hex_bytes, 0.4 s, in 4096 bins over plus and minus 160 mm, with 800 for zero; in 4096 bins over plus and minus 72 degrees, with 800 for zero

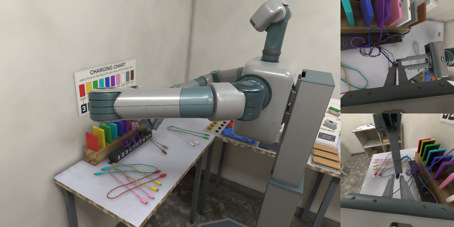R -57 586 1107, -42 56 -71, -74 24 62, 18. L -77 565 1090, 28 82 49, 41 -57 71, 7. Base. Camera 733, 2 41 91, 100 -6 0

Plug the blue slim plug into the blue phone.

7F8803802800800800FF0800800800800800800FFF800800800
